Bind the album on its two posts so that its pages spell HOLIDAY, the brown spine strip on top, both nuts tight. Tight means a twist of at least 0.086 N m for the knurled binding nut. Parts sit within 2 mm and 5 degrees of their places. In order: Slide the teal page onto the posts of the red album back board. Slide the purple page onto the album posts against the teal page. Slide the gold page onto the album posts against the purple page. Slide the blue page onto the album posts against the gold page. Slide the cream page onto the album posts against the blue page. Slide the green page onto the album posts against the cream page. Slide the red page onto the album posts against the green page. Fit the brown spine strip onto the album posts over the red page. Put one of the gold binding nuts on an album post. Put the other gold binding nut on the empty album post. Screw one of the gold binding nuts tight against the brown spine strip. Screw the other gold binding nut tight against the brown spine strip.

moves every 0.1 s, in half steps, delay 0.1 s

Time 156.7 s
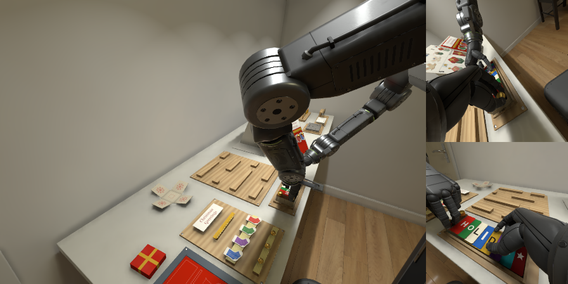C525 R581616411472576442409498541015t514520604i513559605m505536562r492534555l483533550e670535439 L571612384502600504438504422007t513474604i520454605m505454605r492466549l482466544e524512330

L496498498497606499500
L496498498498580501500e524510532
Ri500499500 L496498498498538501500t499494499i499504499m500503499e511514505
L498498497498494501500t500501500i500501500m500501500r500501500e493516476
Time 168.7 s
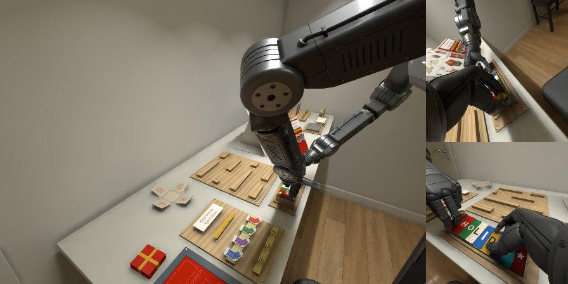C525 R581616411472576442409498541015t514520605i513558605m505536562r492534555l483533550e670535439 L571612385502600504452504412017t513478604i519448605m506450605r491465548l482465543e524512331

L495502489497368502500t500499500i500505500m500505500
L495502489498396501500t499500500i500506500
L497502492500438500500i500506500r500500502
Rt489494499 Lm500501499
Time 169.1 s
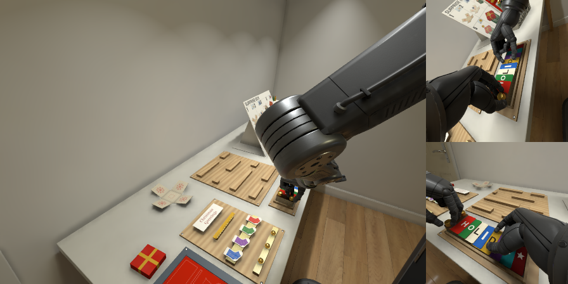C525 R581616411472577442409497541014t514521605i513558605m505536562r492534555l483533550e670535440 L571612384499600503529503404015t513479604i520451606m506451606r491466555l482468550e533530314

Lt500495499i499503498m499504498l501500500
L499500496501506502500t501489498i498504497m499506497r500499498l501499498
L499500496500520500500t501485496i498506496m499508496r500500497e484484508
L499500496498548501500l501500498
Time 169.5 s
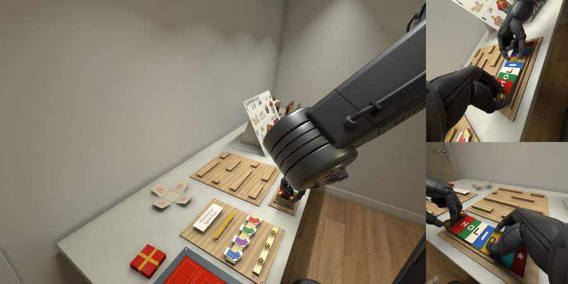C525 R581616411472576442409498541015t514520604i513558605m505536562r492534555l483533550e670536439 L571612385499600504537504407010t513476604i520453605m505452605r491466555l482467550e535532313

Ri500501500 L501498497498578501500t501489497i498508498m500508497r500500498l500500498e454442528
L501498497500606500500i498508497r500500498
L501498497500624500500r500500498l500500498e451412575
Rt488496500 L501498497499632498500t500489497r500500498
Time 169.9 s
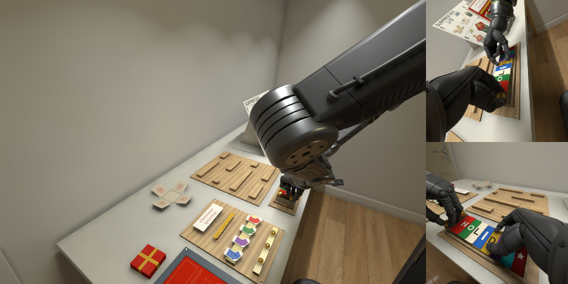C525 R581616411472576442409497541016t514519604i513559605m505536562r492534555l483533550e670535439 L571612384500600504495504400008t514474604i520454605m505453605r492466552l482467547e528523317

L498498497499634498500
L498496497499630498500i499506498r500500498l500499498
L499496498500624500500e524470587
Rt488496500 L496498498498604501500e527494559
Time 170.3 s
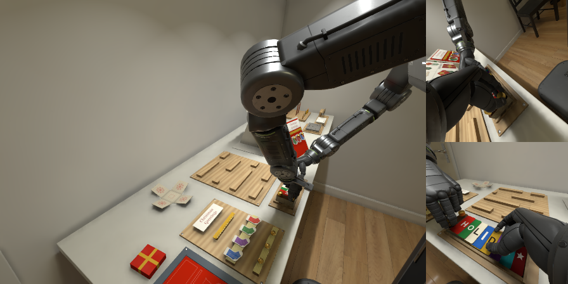C525 R581616411472576442409498541016t514520604i513559605m505536562r492534555l483533550e670536440 L571612384503600503423504437008t514474604i520454605m506454605r492466550l482467545e524510335

L496498498497578502500t498488496r500499499l500499498e525510534
L496498498498538501500t499494498i499504498m499504498l500500499
Rt488496499 L498498497498494501500t500501500i500501500m500501500r500500501l500500501e496514479
L499500498500448500500t500502500i500500499m500500499r500501501e480508456
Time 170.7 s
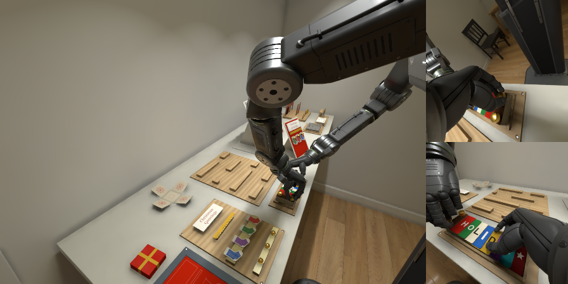C525 R581616411472576442409497541015t514520605i513559605m505536562r492534555l483533550e670535439 L571612384503600501401503484008t514473604i520452606m505453606r492466548l482466543e528510343

L499500498500406500500t500503500i500499499m500499499
L502498499502378499500t500503500i499499499m500499499
L500496500502362499500t500504500i499498500m500499499
L501496502502356499500i499497500m500498499e496536436
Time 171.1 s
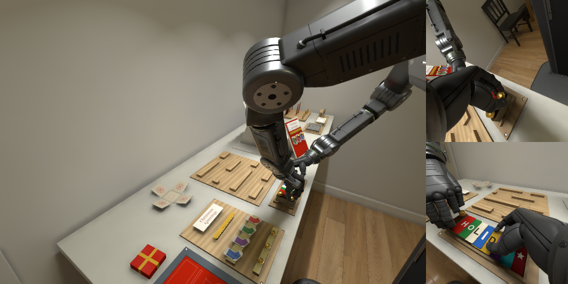C525 R581616411472576442409498541015t514520604i513559605m505536562r492534555l483533550e670536439 L571612384503600502419503441013t514476604i521451605m505450605r492467549l482466545e525510335

L502498499502356499500t500500501i500496500m500496500r500500501l500501501e519584394
L500502493498360501500t499498501i500504501m500504501r500500506l501501505e544612378
L497504488497368502500t499499500i500503500m500504500l501501505
L495502489498396501500t499500500i500505500m500505500
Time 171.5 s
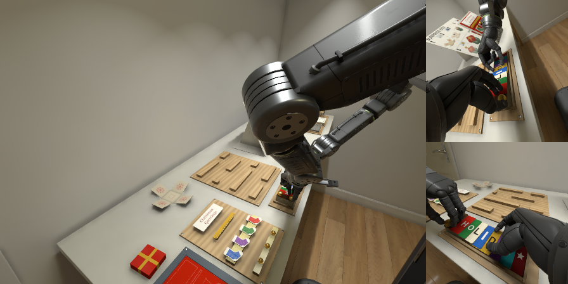C525 R581616411472576442409498541015t514520604i513559605m505536562r492534555l483533550e670535439 L571612385501600504494504400018t514479605i520448605m505448605r492467551l482467546e527521321

L497500492499440503500i500507500m500501500
L499500496501474502500t500497500i500501500m500502499
Lt500492499i499503498m499504498r500500499l500500499
Lt501487497i498505497m499507497r500500498l500500498
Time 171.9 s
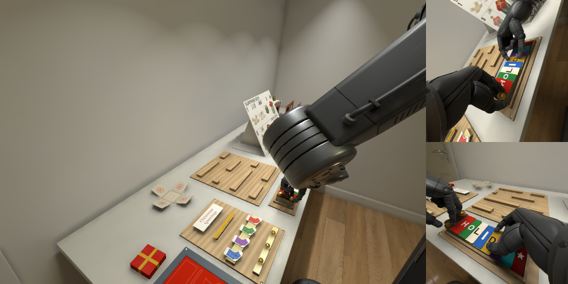C525 R581616411472576442409497541015t514520604i513559605m505536562r492534555l483533550e670536439 L571612384499600503538504408014t513478605i521453607m506451606r492467555l482467550e534532313

Lt501486496i498507497m499508497r500500497
L501500497500508500500t501484494i498509496m500510495l501500498
L499498498500522500500t501484494i498510496r500500498l501500498e481482508
L499498498500550500500r500500498
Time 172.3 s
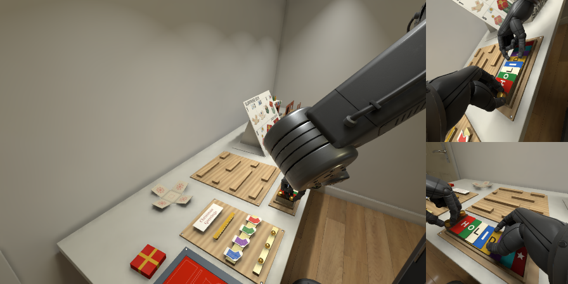C525 R581616411472576442409498541015t514520604i513559605m505536562r492534555l483533550e670536439 L571612384499600504538504408008t513473604i520452605m505452605r492467553l482467548e535532313

L500498500500580500500t500491497i498507497m499507496r500500498l500500498
L500498500500606500500t500490497r500500498l500500498e448422549
L502498499499624498500t500488496i498507497r500500498
Rt488497500 L499496498499632498500t500485495i498508497m500507497r500499498l500499498
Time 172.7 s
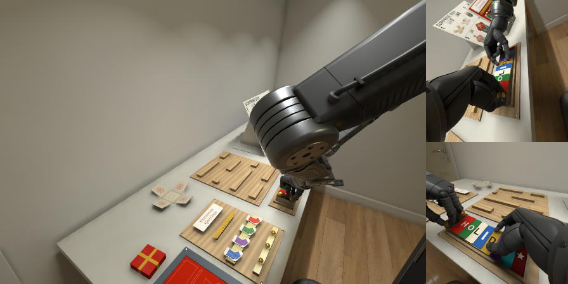C525 R581616411472576442409498541015t514520604i513559605m505536562r492534555l483533550e670536440 L571612384500600504495504400008t514473604i520453605m505453605r492467550l482467545e528523317

L499496498497634499500t500483493i498509496m500508496
L499496498498630501500t500483494
L499496498500626500500r500499499l500499499e524472587
L499496498500606500500e526498557
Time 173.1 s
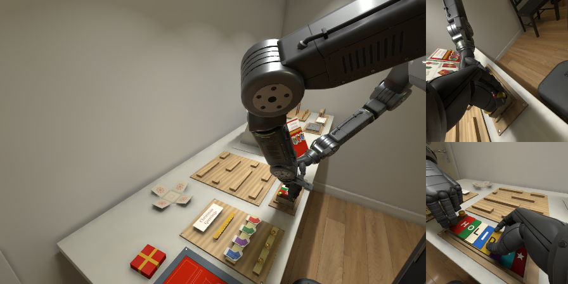C525 R581616411472576442409498541015t514520605i513559605m505536562r492534555l483533550e670535439 L571612384503600503423504436008t514473604i520453605m506453605r492466549l482466544e525510336

L496498498498580501500e522510533
L496498498498540501500t499491497i499505498m499504498e510512508
L498498497498496501500t500501500i500501500m500501500e496512479
L499498498498448501500t500502500i500499500m500500499e480506456
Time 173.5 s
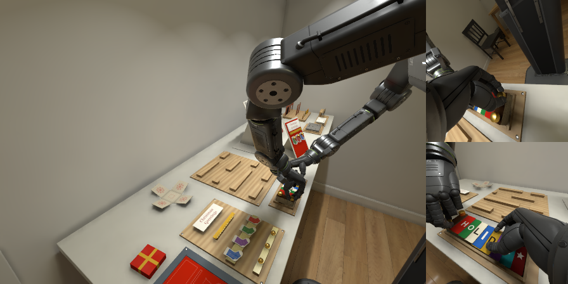C525 R581616411472576442409498541015t514521605i513559605m505536562r492534555l483533550e670536440 L571612384504600501401504484008t514473604i520452605m506453605r492465548l482465543e528510343

Rt488496499 L499498498500406500500t500503500m500499499
L502498499502378499500t500502500i500499499m500499499
L502496499502362499500t500503500i500498500m500498500
Rt488496499 L500496500502358499500i500497500m500497500e496530443
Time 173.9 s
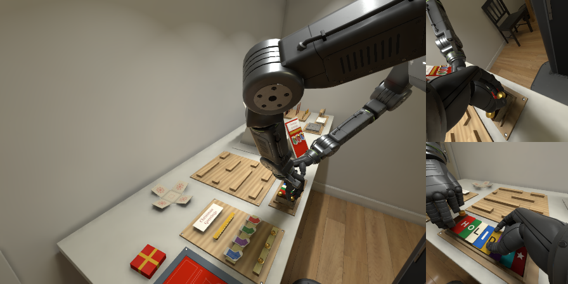C525 R581616411472576442409498541015t514520605i513559605m505536562r492534555l483533550e670536440 L571612384503600502419503441013t514476604i520451605m506450605r492465548l482465543e525510335

L499498498500356500500m500498500e517580398
L498502494498362501500t499499500i500504500m500504500r500501508l500502507e542612379
L497504488497368502500t499498500i500504500m500504500
L497504488497396502500i500505500m500504500
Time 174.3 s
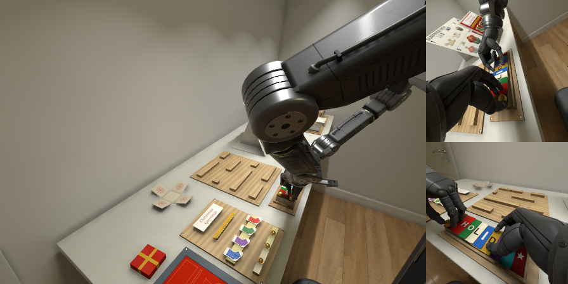C525 R581616411472576442409498541016t514520604i513559605m505536562r492534555l483533550e670536439 L571612385501600504494504400018t513480604i520449605m506449605r492466549l482466544e526521321

L497502492498440501500i499505500m500504500
Lt500499500i499500500m500501500
Lt500493499i499503499m499503499r500500499
L499500496501506502500t501486496i498506497m499506496r500500497l501500498
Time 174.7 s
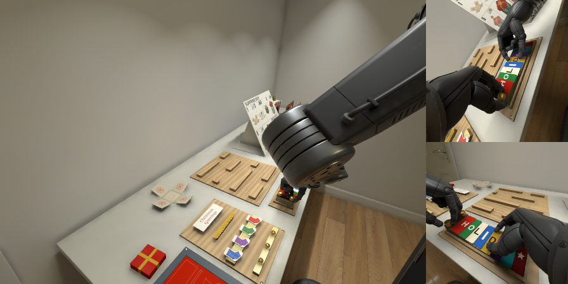C525 R581616411472576442409497541015t514520604i513559605m505536562r492534555l483533550e670536439 L571612384499600503538503408013t513478604i520452606m506452606r492466556l482467550e534531314

L499500496501522502500t502480494i498510496m499509495e486484507
L501500497500548500500t502483494
Rt489497500 L501500497498580501500t502483494i498511495m499509496r500500498l501500498
L500500500500606500500r500500498e448424549
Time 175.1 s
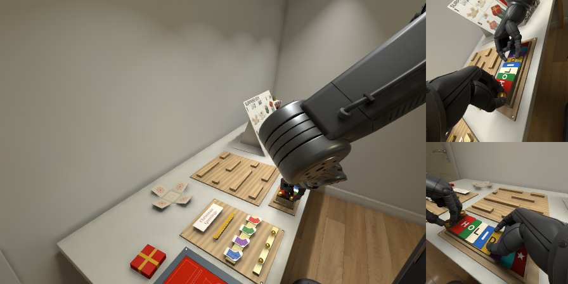C525 R581616411472576442409498541015t514520604i513559605m505536562r492534555l483533550e670536439 L571612384499600504526504404008t513473603i520452605m505453604r492466553l483467548e532529314

L499498498500624500500t500484494m500509496r499500498l500500498
L499498498499626498500t498484494r499500498l500500498
L499498498497618499500
L498498497497596499500t497483494m500507497r500499498l500500498
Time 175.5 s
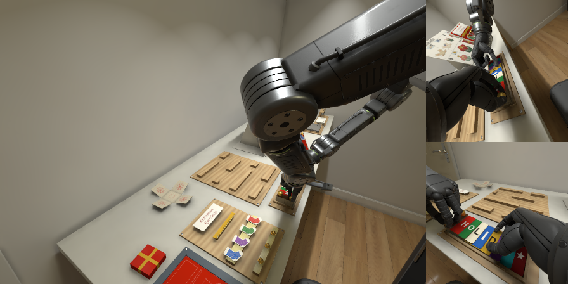C525 R581616411472577442409498541015t514520604i513559605m505536562r492534555l483533550e670535440 L571612384501600504457504410006t516473603i520453605m504454604r492466551l482467546e524515325

Rt488498500 L498498497498568501500
L498498497500540500500t496484494r500499498l500499499
hold
L499498498500506500500
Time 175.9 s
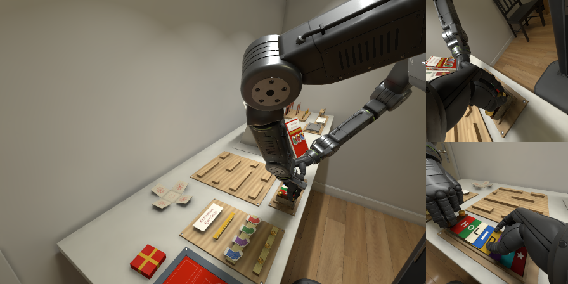C525 R581616411472576442409498541015t514521605i513559605m505536562r492534555l483533550e670536439 L571612384503600502420504440006t516472603i521453605m504454605r492466549l482467544e525509337

hold
Lt496485494i497511496m500509495r500499499l500499499
Rt488496499
hold
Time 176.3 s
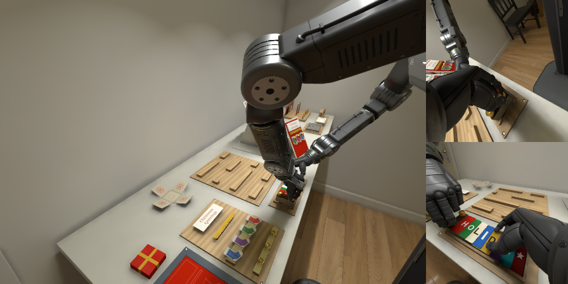C525 R581616411472576442409498541014t514521605i513559605m505536562r492534555l483533550e670535440 L571612384503600502418504442007t515472603i521452605m504453605r492465548l482466544e525509337

hold
hold
hold
Rt488496499 L499500498500486500500t497491498i499506498m500505498
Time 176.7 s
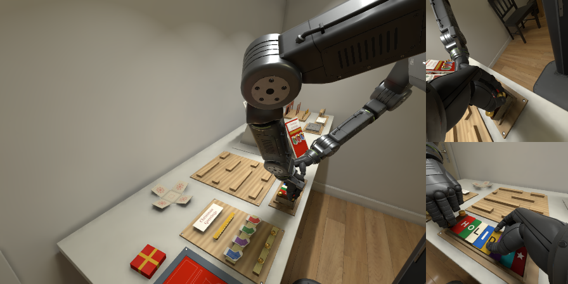C525 R581616411472576442409498541015t514520605i513559605m505536562r492534555l483533550e670536440 L571612384503600502418504442007t514472603i520452605m504453605r492464547l482465543e525509337

L499500498500468500500t500499500i500501500m500501500
L499498498500442500500t500501500i500499500m500499500
L500498500500422500500t500501500i500498500m500499500
L501500497500406500500t500502499i499498499m500498499e503548424
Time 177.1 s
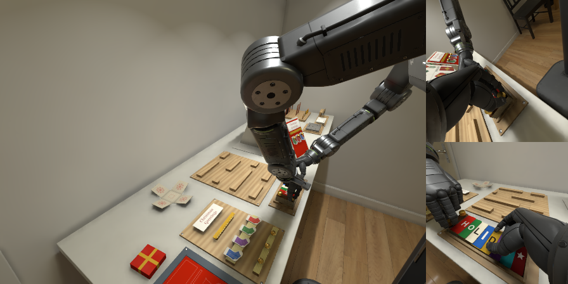C525 R581616411472576442409497541015t514520604i513559605m505536562r492534555l483533550e670536439 L571612384502600503430504429010t514474604i521451606m504452606r492464547l482465543e524510333

L502500496500400500500i500497500m500498500
Rt488496500 L502500496500398500500t501503500i500496500m500496500
L502500496501398502500t499499501i500503500m501503500r500502508l501502507e542574436
L501500497501402502500t499497501i500506500m501505500
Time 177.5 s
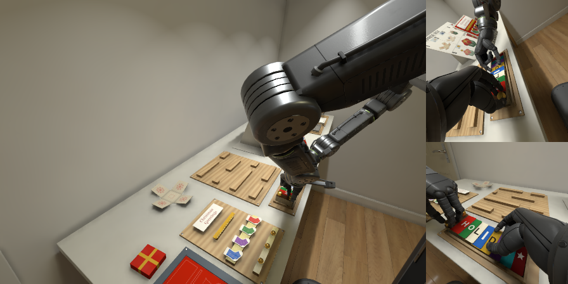C525 R581616411472576442409497541015t514520604i513559605m505536562r492534555l483533550e670536439 L571612384501600503483503401015t514476603i520448605m504449606r492464547l482465543e526520320

L502500499501412502500r500501507
L502500499501442502500t499496500i499501499m500500499l500500502
L502500496501472502500t500497499i499503499m500504498
Lt501490497i498507497m499508496r500500499l500500499
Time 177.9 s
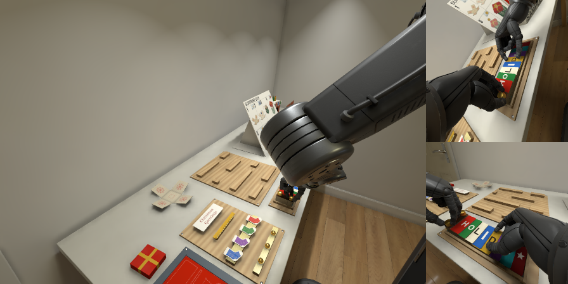C525 R581616411472576442409497541015t514521604i513559605m505536562r492534555l483533550e670535439 L571612384499600503536503407011t512474604i521451606m505451606r492466555l482467550e534531313

L502500499500502500500t503483494i498512496m499512495r500500497l500500498
L502500499500516500500t503481493i497513495m499513494e488488508
L502500499500534500500m500511495l501500498
L502500499502566499500t502487496i497509497m500507497r500500498l501499498e460454519
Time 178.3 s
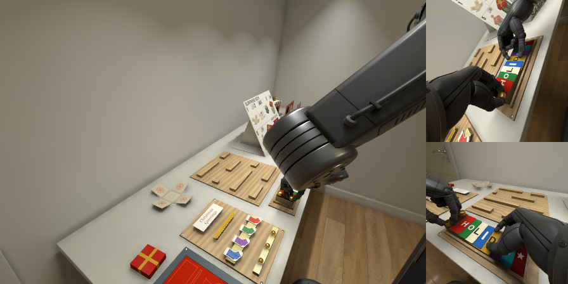C525 R581616411472576442409498541015t514520605i513559605m505536562r492534555l483533550e670535439 L570612384498600503537503407007t512472604i521452605m504453605r492466553l482467548e534531313

L502500499502594499500m500506497r500500498
L502500499500618500500r500500498l500500498
L502500499500626500500t499486495r500500498l500500498
Rt488496499 L502498499499622498500t499484494i498510496r500500498
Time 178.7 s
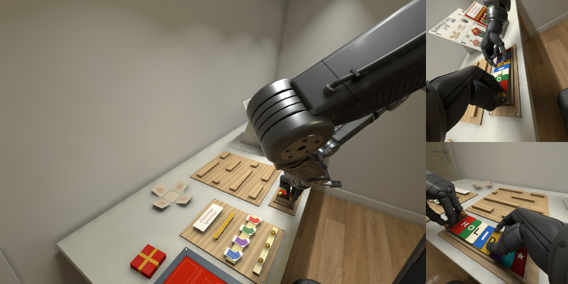C525 R581616411472576442409498541015t514520605i513559605m505536562r492534555l483533550e670535440 L571612384500600504485504401007t515473604i520452606m505454605r492466551l483467546e526521318

L501496497497608499500t498482493i498511495m500506497r500500498l500500498
L501496497497580499500t497482493i498512495r500499498l500499499
L501496497498552501500t494482493i498514494l500499499
L501496497500528500500
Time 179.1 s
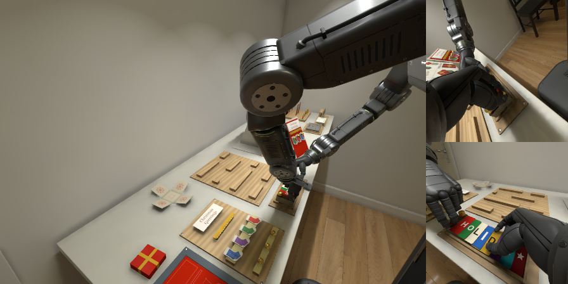C525 R581616411472576442409498541016t514519604i513559605m505536562r492534555l483533550e670535439 L570612384503600503426504433006t518471604i520451606m504456605r492466549l482466544e524510335

Lt493483493r499499499l500499499
Rt487497499
Ri500499500
Lt492483493i496513495r500499499
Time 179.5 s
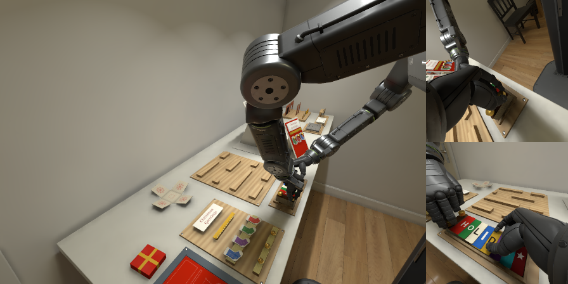C525 R581616411472576442409498541016t514520604i513559605m505536562r492534555l483533550e670536439 L570612384503600502418504443005t517471604i522451606m504455605r491465547l482465543e525508338

L502498499500496500500t495488496i497510497m501505498
L502498499500484500500t498496499i499503499m500502499
Rt487498500 L503498498500468500500t501500500i500500499m500499500r500501500
L503498498500442500500t501501500i500499500
L502498499500420500500t500501500i500498500m500498500e494536432
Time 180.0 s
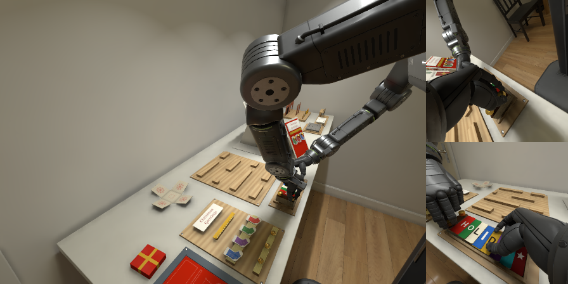C525 R581616411472576442409498541015t514520604i513558605m505536562r492534555l483533550e670536439 L570612384503600502423503436007t517472604i522451606m504454605r491464547l482465543e524509336

L501498497500404500500t500501499i500497500m500498499
L501498497500398500500t499504499i500494499m500493499r500500501l500500501e514562416
L501500497500396500500t497505500i499495500m500491500r500501505l500501501
L499500498500396500500t495499501i498505500m501501501r500501508l501502507e542574434
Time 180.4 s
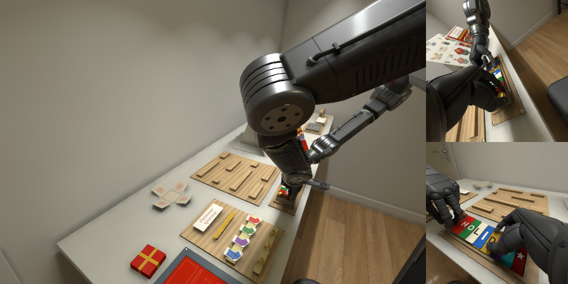C525 R581616411472576442409498541014t514521605i513558605m505536562r492534555l483533550e670535440 L571612384501600503467503406014t517475604i522447605m504451605r492465547l482465543e524517323

L498500497501400502500t496496501i498505500m501503501
L499500498501410502500t498494501i499507500m501505500r500500504e551562469
Rt488496499 L499500496501440502500t500494500i499506500m500506500l500500502
L499500498501470502500t500499500i500506500m500506500
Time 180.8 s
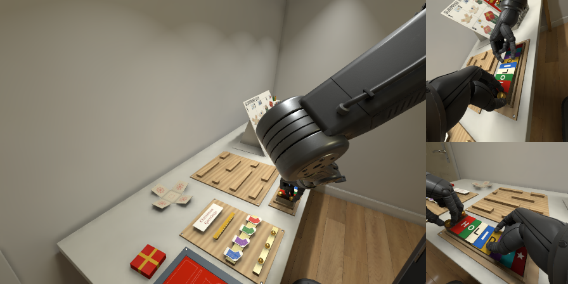C525 R581616411472576442409498541014t514521605i513558605m505536562r492534555l483533550e670535440 L571612384500600503527503404012t512475605i520450606m505450606r492466555l482467549e533530313

Lt501494498i499504498m500503498
Rt488496499 L499500498500500500500t501486495i498506497m500505496r500500498l500500499
L501500497500516500500t502478491i497509495m499508494l500500498
L499498498500534500500t501483495i498507497m499506497r500500497l501500498
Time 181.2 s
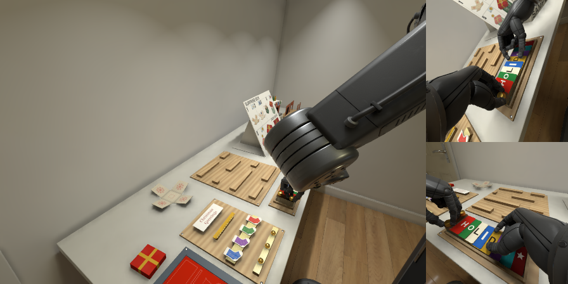C525 R581616411472576442409498541015t514520605i513558605m505536562r492534555l483533550e670536439 L571612384499600503539503408009t513473605i520452606m505452605r492466555l482467550e535532313

Rt488496499 L500498500500564500500t501484495i498508497m500507497l501500498e459454518
L498496501500594500500t501483494i498510496m500508496r500500498l501500498
L498496501500618500500t501480492i498511496m500508496r500500498l500500498e445414565
L500496500502628499500t499479491i498512495r500500498l500500498
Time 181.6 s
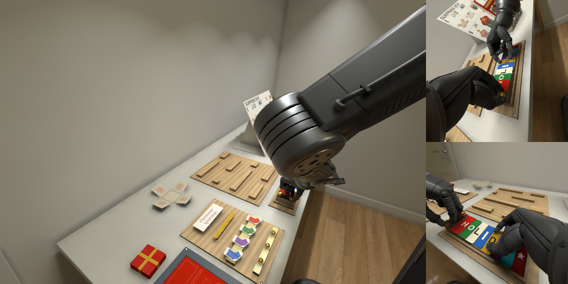C525 R581616411472577442409498541015t514520604i513558605m505536562r492534555l483533550e670536440 L571612384500600503505503400007t515472605i520452606m505453605r492466552l483467547e529525315

L502496499500624500500t496479492r500500498l500500498
L502496499500610500500t494479492m500505497r500500498
Rt488498500 L501496497497582499500
L501496497497554499500t493480492r500499498l500499499
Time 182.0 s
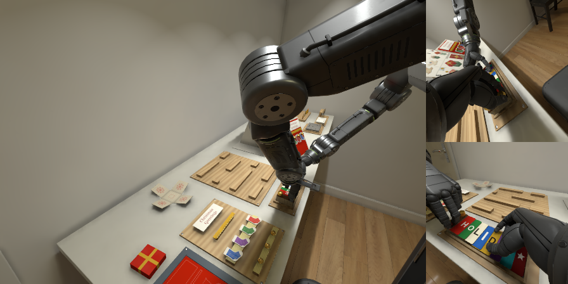C525 R581616411472576442409498541016t514519604i513558605m505536562r492534555l483533550e670536439 L571612384502600504435504424006t517471605i520451606m504454604r492467550l482467545e524512331

Rt488498500 L501498497498528501500
L502498499500512500500
Rt488498499
Lt499482492i497515494m501505498r500499499l500499499
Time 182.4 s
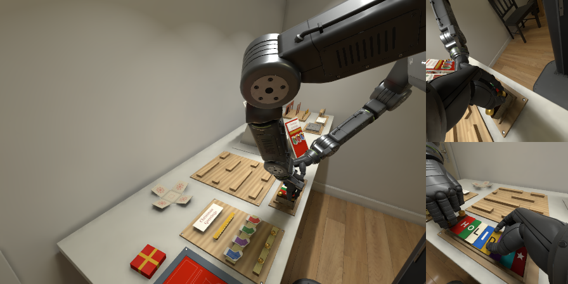C525 R581616411472576442409498541015t514520605i513558605m505536562r492534555l483533550e670535439 L570612384503600502418503442006t512470604i520450606m504454604r492466548l482466544e525508338

hold
L503496498500498500500t499486495i498511496m500504499
L502498496500486500500t500495499i499504499m500501499l500501500
L502498496500468500500t500500501i499499500m500499500r500501501l500501501
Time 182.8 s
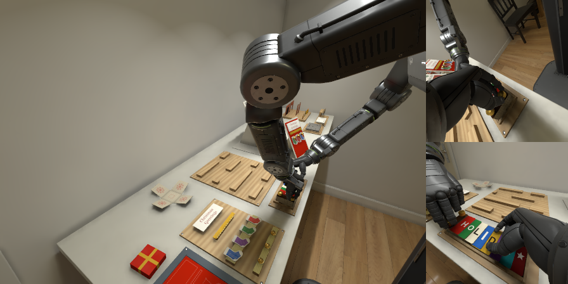C525 R581616411472576442409498541015t514520604i513558605m505536562r492534555l483533550e670535439 L570612384503600502419504442006t511471604i521450606m504455604r492465547l482465543e525508338

L502498496500442500500t500501500i499498500m500498500
L502498496500420500500t500501500i499498500m499498500e493538428
L502498496500404500500t501501499i500497500m499497500
L501498497500398500500t501504499i500494500m500494500r500500501l500500501e517566412
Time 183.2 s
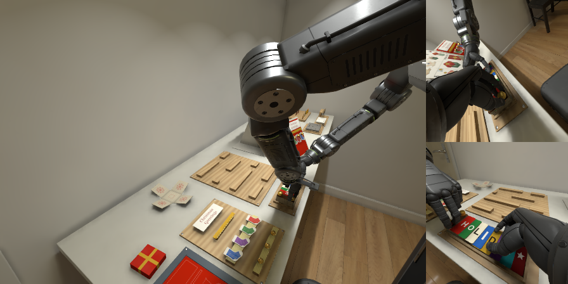C525 R581616411472576442409498541015t514520604i513558605m505536562r492534555l483533550e670536439 L571612384502600503446503416011t510474605i520448606m504452605r492466548l482466544e524512330

L499498498500396500500t502504499i500496499m501493500r500500503
L499500498501396502500t502499500i500506500m502502501r500500507l501501506e544576433
L498500497501400502500t502500501i500507500m501503501
L498500497501410502500t501500500m501504500
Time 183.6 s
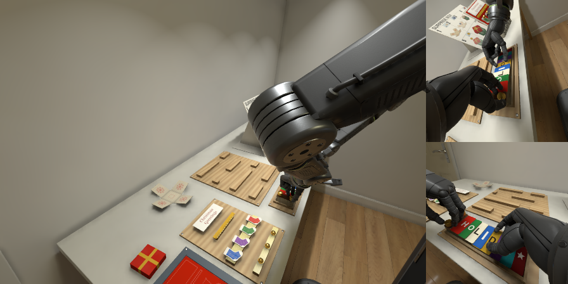C525 R581616411472576442409498541015t514520604i513558605m505536562r492534555l483533550e670536439 L571612384500600503506503400016t512476604i521447606m505448605r492466553l482467547e528524316

L498500497501440502500i499508499m500506499e538540485
L501500497501470502500m500506500
Lt500497500i499503499m500502499
L499500496498500501500t501489497i498505497m499504497r500500499l500500499
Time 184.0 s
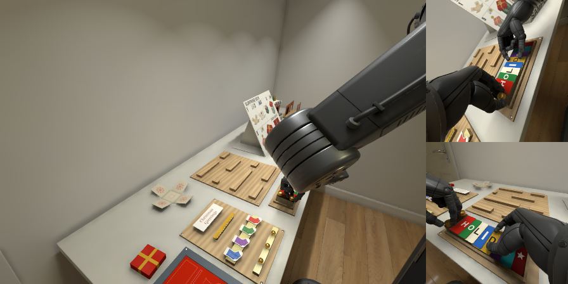C525 R581616411472576442409498541015t514520604i513558605m505536562r492534555l483533550e670536439 L571612384499600504539504408012t513477604i520453606m506452606r492466555l482467550e535532312

L499500496500514500500t502481495i498508496m499508495r500500497l500500498
Rt488498500 L499500496500534500500t502481493i498511495m499510495
L499500498500564500500i498512495l501500498
L499500498500594500500i497512495m500510495r499500498l501500498e448434537
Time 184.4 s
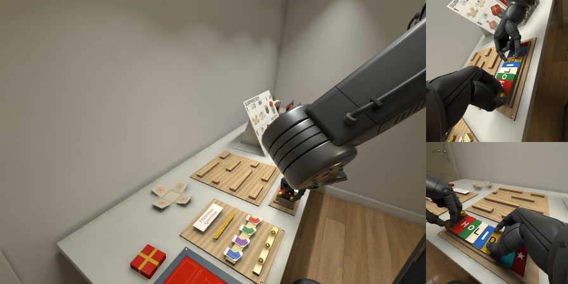C525 R581616411472576442409498541014t514521604i513558605m505536562r492534555l483533550e670535439 L571612384499600503526504404007t514472604i520453605m505452605r492466553l482467548e534531312

L500498500500616500500t500483494r499500498
Rt488497499 L497498499500628500500t498483494r500500498l500500498
L497496499499622498500
Rt488497499 L496496498499608498500t493484494r500500498l500500498
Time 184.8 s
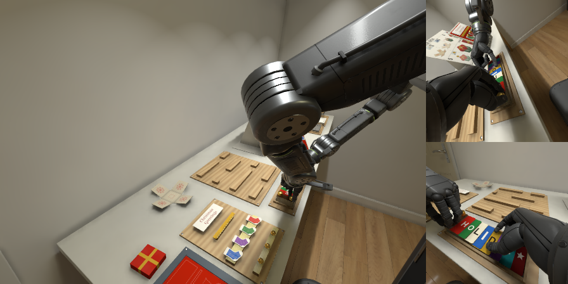C525 R581616411472576442409498541015t514520605i513558605m505536562r492534555l483533550e670535440 L571612384501600504456504410005t519471604i519454605m505453605r492466551l483467546e525518322

L498496497497580499500
L498496497498554501500t489485494m500507496r500500498l500499498
L496498498500528500500
L497498499500512500500
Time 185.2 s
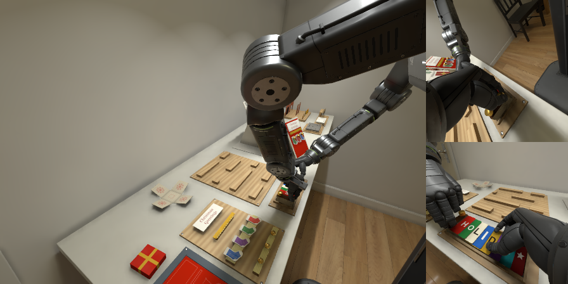C525 R581616411472576442409498541015t514520605i513558605m505536562r492534555l483533550e670536439 L571612384503600502420503440005t519471603i519453605m505452605r492466549l482466544e525509337

Lt489485494r500499499l500499499
hold
hold
Rt488496499 Lt490485494i498511496r499499499
